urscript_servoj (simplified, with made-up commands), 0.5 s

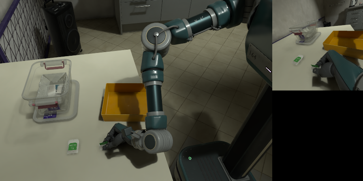R joints 77 -1 -123 76 -140 96 18, 600 21 763, 73 4 -68, 6 -100 0, 0, tips 17 38 126, 16 56 127, 6 44 74, -10 40 66, -21 39 60. Torso joints 656. Camera 574 444 1432, -14 -71 -69, -98 20 0
servoj([1.3393, -0.0223, -2.1414, 1.3192, -2.4385, 1.6679, 0.3141])
rq_move(255)
set_thumb([0.017, 0.038, 0.126])
set_index([0.016, 0.056, 0.127])
set_middle([0.006, 0.044, 0.074])
set_ring([-0.010, 0.040, 0.066])
set_little([-0.021, 0.039, 0.060])
set_torso([0.656])

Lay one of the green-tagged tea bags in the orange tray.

servoj([1.3682, -0.0082, -2.1295, 1.3621, -2.4228, 1.6875, 0.3110])
set_thumb([0.016, 0.052, 0.122])
set_index([0.019, 0.041, 0.122])
set_middle([0.006, 0.044, 0.069])
set_ring([-0.010, 0.040, 0.061])
set_little([-0.020, 0.039, 0.055])
